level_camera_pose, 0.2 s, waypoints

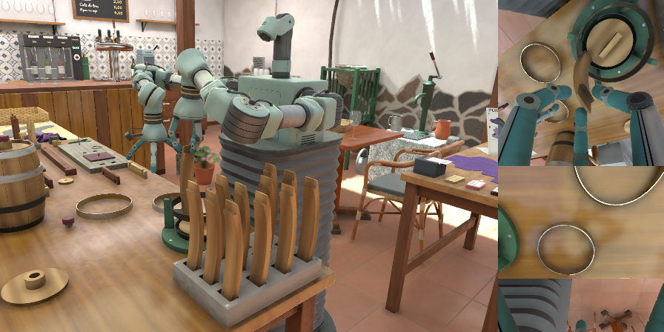R -315 396 1252, 1 100 0, -18 0 98, 142, tips 0 -108 127, 96 55 129, -95 55 129. L -174 284 1089, -9 99 7, 66 11 -74, 31, tips 0 25 146, 20 -12 147, -20 -11 147. Base. Camera 545, 1 30 95, 100 -3 0
R421599563501600500482500598142t500500500i500500500m500500500 L456571522491599507566511426031t500500500i500500500m500500500 B500500500

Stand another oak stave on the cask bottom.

R421599563500600499482501598141t500499499m499500499 L457566521491599507566511426033i502499501m498499500
